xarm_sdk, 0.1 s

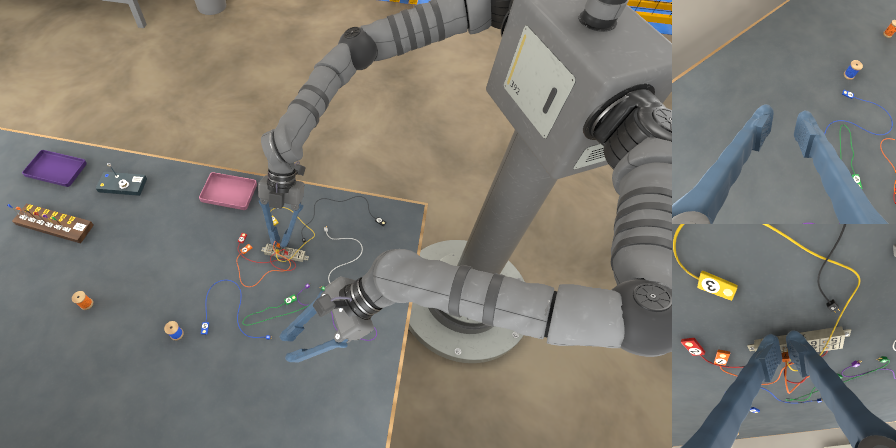R 692 -7 29, 23 37 -90, -85 53 0, 7. L 732 318 187, 77 0 -64, 0 -100 0, 24. Camera 730 610 1016, -16 -52 -84, -95 31 -2
right.set_servo_cartesian([692.4, -7.5, 28.8, 180.0, 25.5, -121.7])
right.set_gripper_position(48)
left.set_servo_cartesian([731.8, 317.7, 187.2, -179.8, -50.1, -0.1])
left.set_gripper_position(166)

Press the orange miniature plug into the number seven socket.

right.set_servo_cartesian([692.4, -7.5, 24.8, 180.0, 25.5, -121.7])
right.set_gripper_position(53)
